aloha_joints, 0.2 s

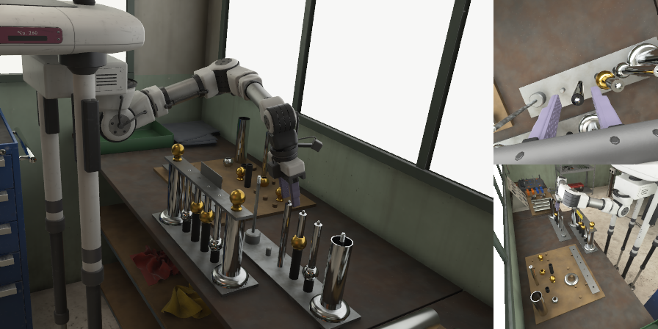R joints 2 109 90 108 87 86 -97, 552 -411 1040, 26 -6 -96, -22 -97 0, 44. Torso joints 684. Base. Camera -270 -1229 1563, 59 72 -36, 79 -60 9
[0.035, 1.905, 1.576, 1.882, 1.521, 1.496, -1.698, 0.40, 0.684, 0.000, 0.000, 0.000]

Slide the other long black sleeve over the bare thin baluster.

[-0.061, 1.891, 1.460, 1.933, 1.540, 1.569, -1.610, 0.40, 0.684, 0.000, 0.000, 0.000]
